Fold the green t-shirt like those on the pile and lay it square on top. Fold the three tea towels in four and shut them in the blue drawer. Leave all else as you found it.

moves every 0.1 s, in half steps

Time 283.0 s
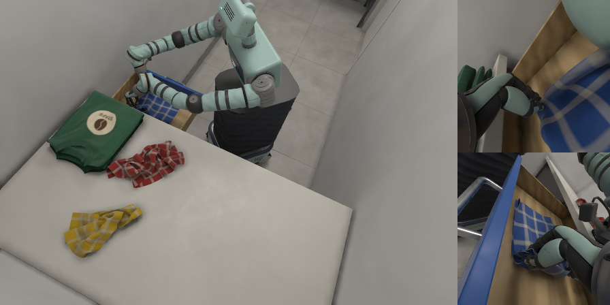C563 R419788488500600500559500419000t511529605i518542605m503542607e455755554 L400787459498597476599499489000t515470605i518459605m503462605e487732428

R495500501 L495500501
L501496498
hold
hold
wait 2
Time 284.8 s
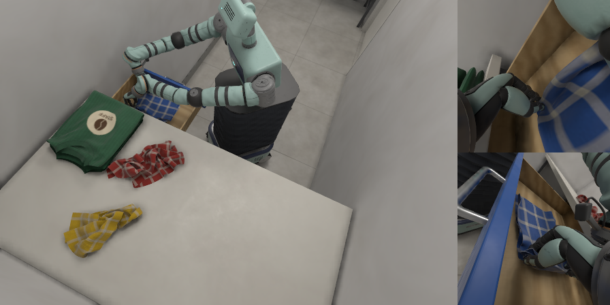C563 R416791489501600500558500419000t511529605i518542605m503542607e455755553 L397791460497597476599500489000t515470605i518458605m503462605e487733437

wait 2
Rt506537479i497478487m502486491 Lt503465481i497523487m501510493
Rt504520491i499493496m501499496 Lt500482492i499506496m500498498
Rt502498499i500511500m501511499 Lt498502499i500490500m500485501
Rt501489500i500517501m500516499 Lt498510500i500487499m500482501
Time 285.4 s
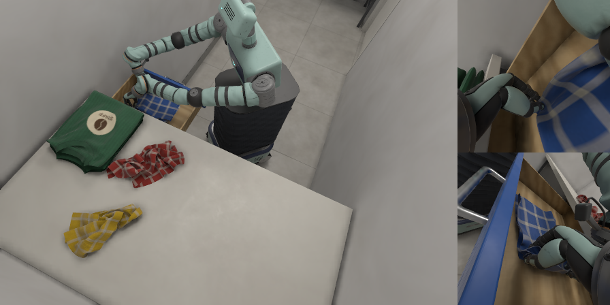C563 R416791489500600500558500419003t511530604i518545605m503546605e455755553 L397792460497597476599500489000t515469604i518456605m503457605e487733437

Rt502487500i499517499m500516499 Lt498513501i500483500m500484500
Rt501489500 Lt498513500i500488500m500490499
Rt500496500i500504500m500503500 Lt499506500i500495500
Ri500500501 Lt500501500m500499500
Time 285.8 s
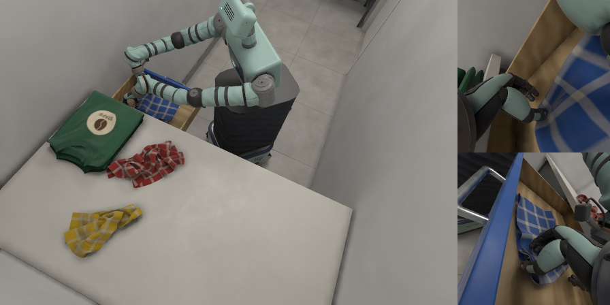C563 R415791489500600500558500418030t513518604i517561605m503561605e455755553 L397792460497597476599500489028t512482604i518440605m503441605e487733436

Rt500501500
Lt500498500
R503494499 L505494499
hold
R497494501502500501500 L505490499
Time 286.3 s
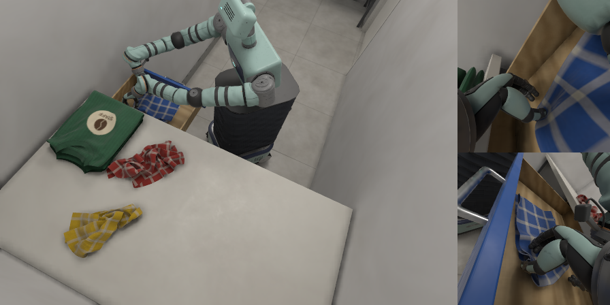C563 R415791489500600500558500418028t513519604i517560606m503560605e455755553 L397792459497597476599500489026t513480604i518441605m503442605e487733436

R485492505504500505500 L504486500
R478488510508500507500e491488483 L503482499
R474486513508502507500 L503476499
R474478513509504505500 L504464498
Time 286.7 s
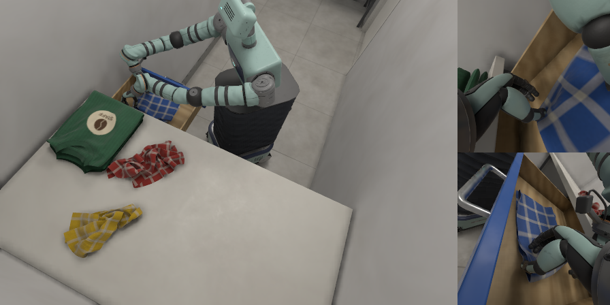C563 R411790491497600504557505418028t513519604i517560606m503560605e453753551 L396788460497597476599500489026t512480604i518441605m503442605e487731436

R476466514509506505500 L506452497
R481450512508506507500 L511442493
R491432508508504507500 L517432491
R502420504505504503500 L523424488e495470456
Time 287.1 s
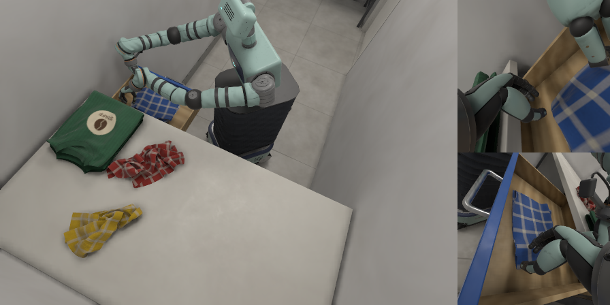C563 R406780494493599511554513417028t513519604i517560606m503560605e449746552 L397777459497597476599500489026t512480604i518441605m503442605e486728428

R517414498502504501500 L530420485e498466451
R518430497502504501500 L526436487
R511466497 L515468495
hold
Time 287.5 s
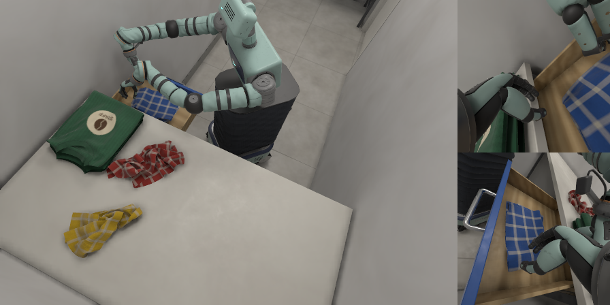C563 R408766494492599512551515416028t513519604i517560606m503560605e447739555 L402764456497597476599501489026t512480604i518441605m503442605e486722420

hold
hold
hold
hold
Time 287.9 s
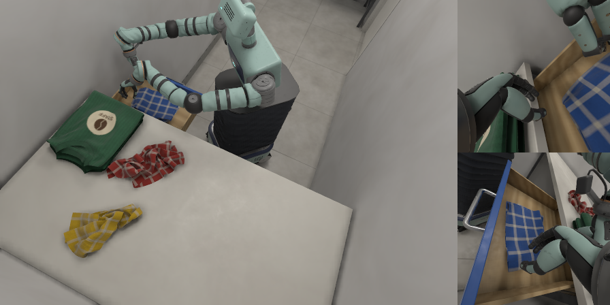C563 R408767494493599512552514416028t513519604i517560606m503560605e447739555 L401765457497597476599500489026t512480604i518441605m503442605e486722420

R505494499
hold
R503496499
hold
hold
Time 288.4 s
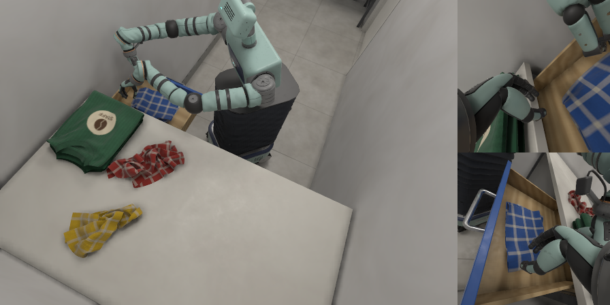C563 R408766494493599512552514416028t513519604i517560606m503560605e447739555 L401765456497597476599500489026t512480604i518441605m503442605e486722420

R504494498498502499500t500502500i500498499m500498500 L506474497t500502500i500498500m500498500
R504492498497504498500t500505499i500494499 L510450494503500499500
R507490495497506498500t500502500i500498500 L515430490
R510490490495510497500t500506499i500495499m500498499 L520418486503500499500
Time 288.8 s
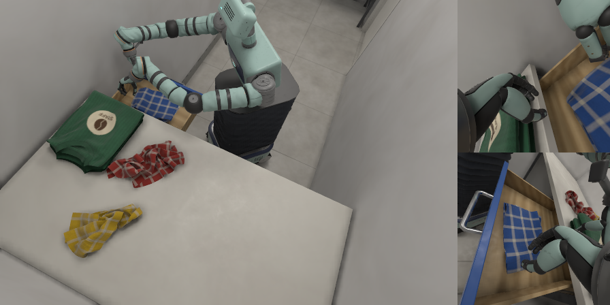C563 R409765493494599510549512414023t513522604i517556605m503558605e447739556 L403756455497597477599500489029t512482604i518439605m503440605e486718417

R515492486494510499500t500499500i500501500m500499500 L524412479503500499500
R518492480492512498500 L528418472503500499500
R524494475490518497500 L531426462505496499500
R531498467489522496500 L534434453507494500500
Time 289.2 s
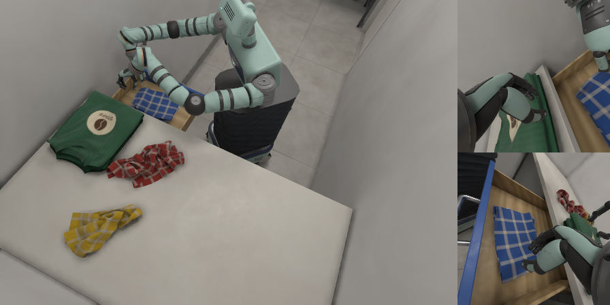C563 R412765489497600505540506409023t513522604i517557605m503557605e449742557 L408738450498598480599500490030t512482604i518439605m503440605e488711409

R538500458486524496500 L536442442507494500500
R545500450486524496500e517542491 L538450434507494500500e527478442
R548502445488522497500 L539456428505494499500
R549502443488522497500 L539462425505492499500
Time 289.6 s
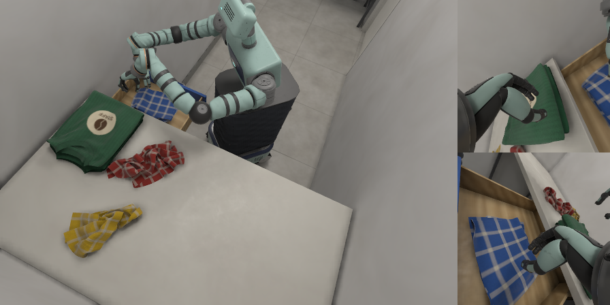C563 R421766478500600496523496403023t513521604i517557605m503557605e452750557 L416728436498599485600501494030t512482604i518439605m503440605e495706395

R548504445488522497500 L539468425507492500500
R547506446487522495500 L541474425507494500500
R545506450489522496500 L542478423505494499500
R541510452491520499500e522536474 L542482423505494499500
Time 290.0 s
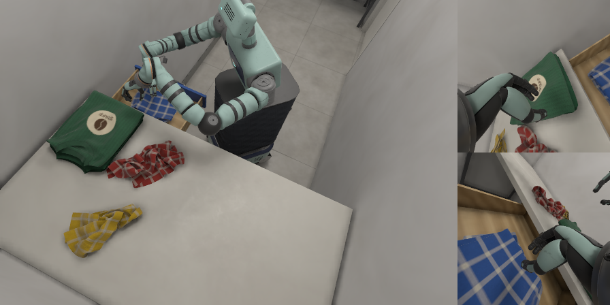C563 R431767466501599487506487401023t513521604i517557605m503557605e456757554 L424722419499599490600501499030t512482604i518439605m503440605e504705382

R539514456492516502500e526538471 L544486424505494499500
R537516457493516500500 L544488424505494499500
R536520458493516500500 L544488424505494499500
R535522460493516500500 L544490424505494499500
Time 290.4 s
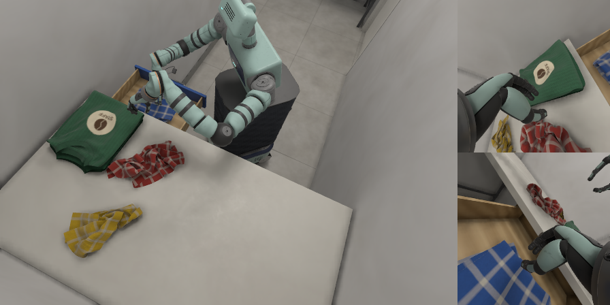C563 R439771455498598481493481402023t513521604i517557605m503557605e461765548 L433720402500600494600500504030t512482604i518439605m503440605e516705372

R532526461493516500500 L544490424504496500500
R531528462493516500500 L544490424504496500500
R529530466495514501500 L545492427504494500500
R525530468495514501500 L543494430504494500500
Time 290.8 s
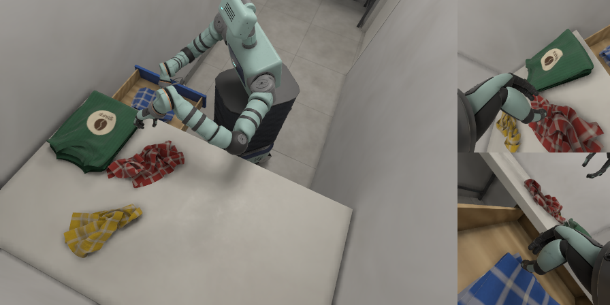C563 R445778446495597477482477405023t513521604i517557605m503557605e468772542 L443718385499600498600501508030t512482604i518439605m503440605e530705364

R520524477495512501500 L532496445503496499500
R512514486497508501500 L521496464501498498500
R506506497 L511496485
Re507506495
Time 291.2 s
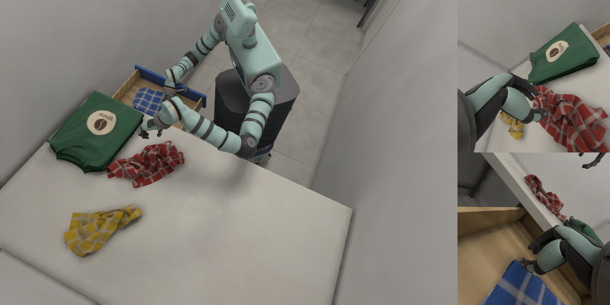C563 R448782442494597476476475406023t513521604i517557605m503557605e473775540 L448718376500600500600500509030t512482604i518439605m503440605e536705362

hold
hold
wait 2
R501498503 L500496504
R498498503 L499496506
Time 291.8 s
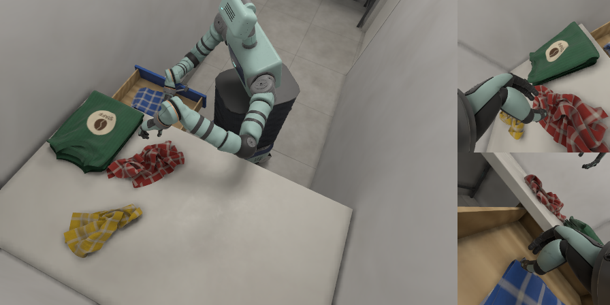C563 R448782443494597476476475406023t513521604i517557605m503557605e474776539 L448718376500600500600500509030t512482604i518439605m503440605e536705362

R498498503
hold
hold
Re490494506
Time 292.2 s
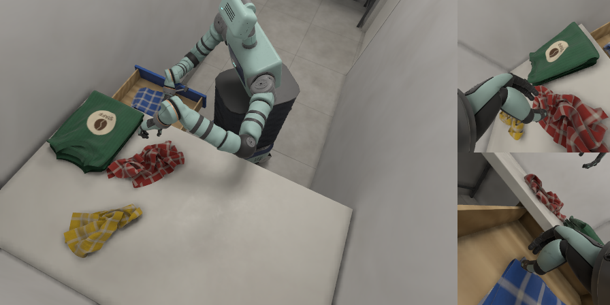C563 R448783443494597476476475406023t513521604i517557605m503557605e474776539 L447718376500600500600500509030t512482604i518439605m503440605e536705362

Re461472524
Re438448536
Re433434535
Re437428528
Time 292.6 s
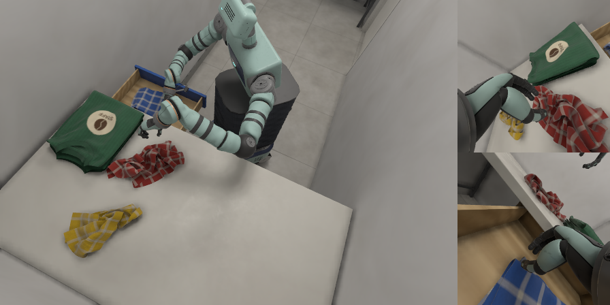C563 R448783443493597476476475406023t513521604i517557605m503557605e463766546 L447718376500600500600500509030t512482604i518439605m503440605e536705362

R501496503498500499500e444428521
Re463450511
L501498503
hold
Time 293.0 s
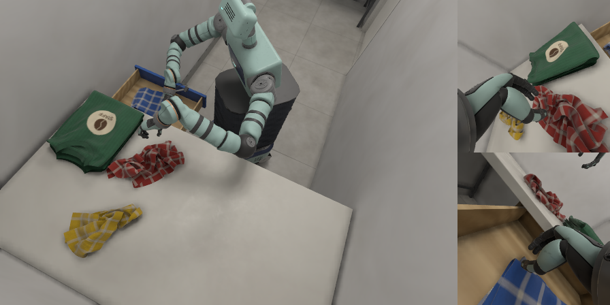C563 R448783443493597475475474407023t513521604i517557605m503557605e455756549 L447719376500600500600500509030t512482604i518439605m503440605e536705362

hold
R502498501
R502504501
R500512500503500499500
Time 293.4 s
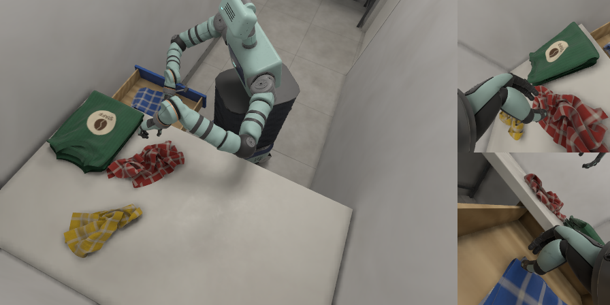C563 R448784443494597475476474406023t513521604i517557605m503557605e455756549 L447719376500600500600500509030t512482604i518439605m503440605e536705362

R499520502504500500500
R497524501504500500500
R498524499503500499500
R498524499504500498500
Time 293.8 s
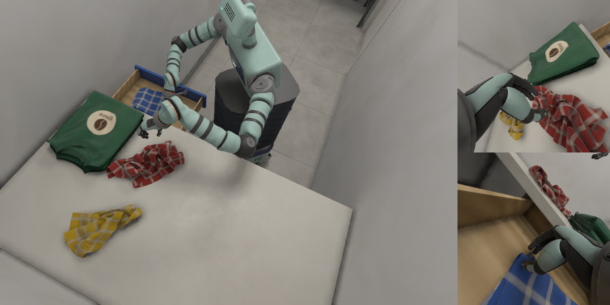C563 R447790442494597478475478406023t513521604i517557605m503557605e456758548 L447719376500600500600500509030t512482604i518439605m503440605e536705362

R500518500
R500510500502500501500
R501504503502500501500
R501502503t500499501
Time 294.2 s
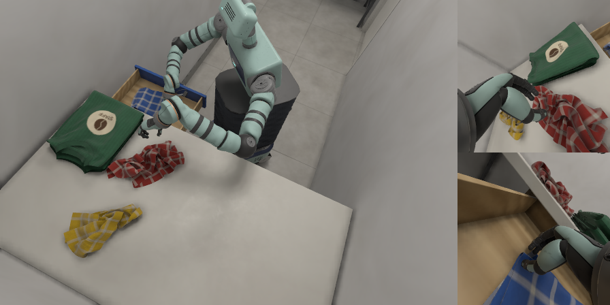C563 R447792442495598480475479405022t513522604i517557605m503557605e456758547 L447718376500600500600500509030t512482604i518439605m503440605e536705362

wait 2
R502500501t500501500i500498500m500498500
R502498501t500504500i500496500m500495500
Ri500496500
Rt500504500i500495500m500495500
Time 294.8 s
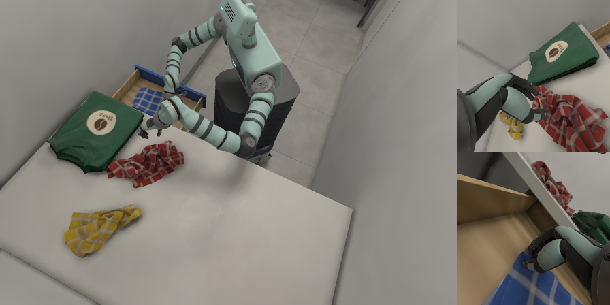C563 R447792442495598480475480405016t513525604i517554605m503553605e456758547 L447719376500600500600500509030t512482604i518439605m503440605e536705362

R501496503t500504500i500495500m500495500
Ri500495500m500495500
Rt500504500i500495500m500495500
Rt500504500i500495500m500495500
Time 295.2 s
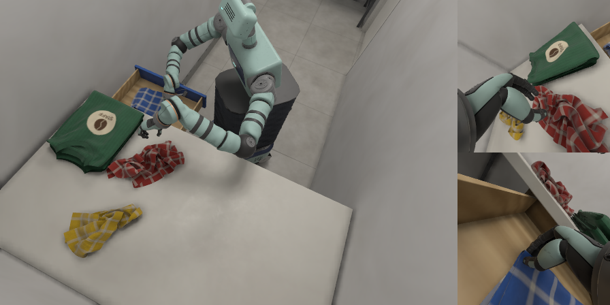C563 R447791442495598480475479405007t513529604i517548605m503548605e456758547 L447719376500600500600500509030t512482604i518439605m503440605e536705362

Rt500504500i500495500m500495500
Rt500504500i500495500m500495500
R502498501t500505500i500494499m500495500
Rt500505500i500493498m500494500
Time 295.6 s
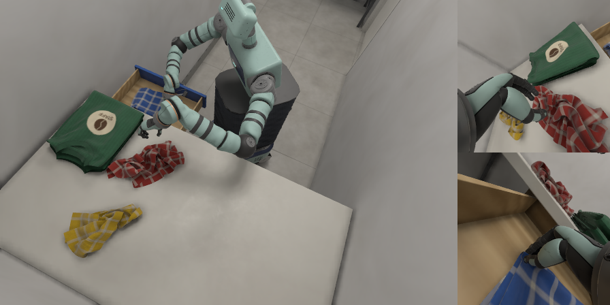C563 R447791442495598480475479405000t513531605i518544606m503542606e456758547 L447719376500600500600500509030t512482604i518439605m503440605e536705362

Rt500507500
Rt501510497i499493498m501496498
Rt503526488i498482492m501490494
Rt505538478i496474485m502485491
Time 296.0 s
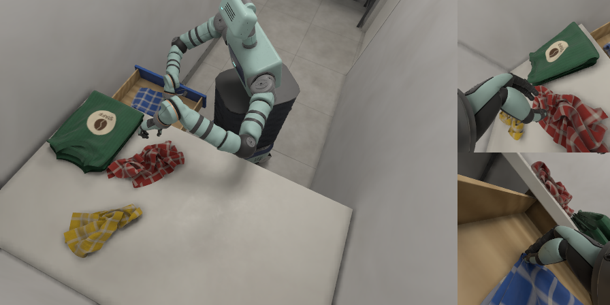C563 R447791442495598480475479405000t513532606i517542605m504541607e456758547 L447719376500600500600500509030t512482604i518439605m503440605e536705362

Rt506541475i496473484m501484490
Ri496474484
R500494500
R498492496
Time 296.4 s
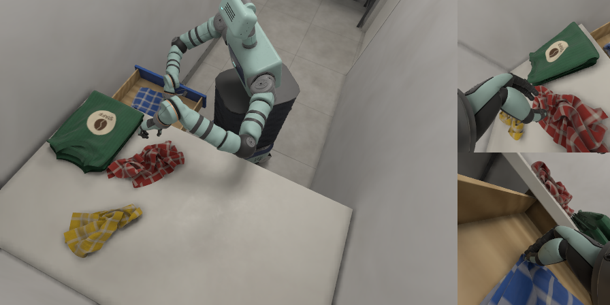C563 R446791442495598480475479405000t513533605i518540605m503539606e456758547 L447719376500600500600500509030t512482604i518439605m503440605e536705362

R495490493
R493488489
R491490488
R489494487
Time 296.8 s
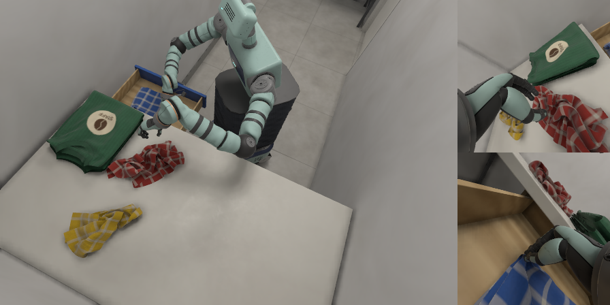C563 R445790440495598480475479405000t513533605i518540605m503538606e455757544 L447719376500600500600500509030t512482604i518439605m503440605e536705362

R487496486
R488498489
R491498492
R494498494
